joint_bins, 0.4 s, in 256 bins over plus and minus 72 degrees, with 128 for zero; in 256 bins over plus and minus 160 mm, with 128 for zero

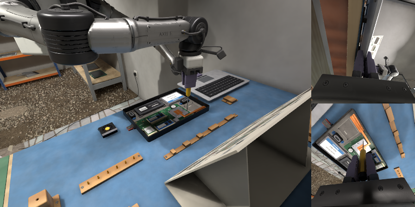R joints 83 25 -90 76 85 -85 25, 616 -133 146, 0 0 -100, 44 -90 0, 16. L joints 53 42 -94 69 -121 -36 100, 639 231 12, 75 -66 0, 0 0 100, 5. Torso joints 301. Base. Camera 659 -672 406, -26 80 -54, 96 26 -7

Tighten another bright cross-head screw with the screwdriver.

129 128 126 129 129 129 38 0 128 128 128 129 128 128 128 0 127 128 128 128
